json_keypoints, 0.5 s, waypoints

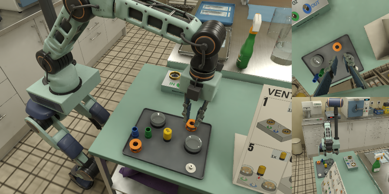R 632 -28 956, 0 0 -100, 99 -10 0, 24. Base. Camera 691 -461 1452, -34 64 -69, 90 44 -3
{"arm": {"points": [631.8, -28.4, 1075.8, 609.7, -25.6, 955.8, 653.9, -30.2, 955.8]}, "base": [0.0, 0.0, 0.000]}

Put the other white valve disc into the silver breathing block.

{"arm": {"points": [669.6, -134.9, 1043.9, 648.3, -134.8, 923.7, 692.6, -137.0, 924.1]}, "base": [-0.1, 0.2, 0.000]}
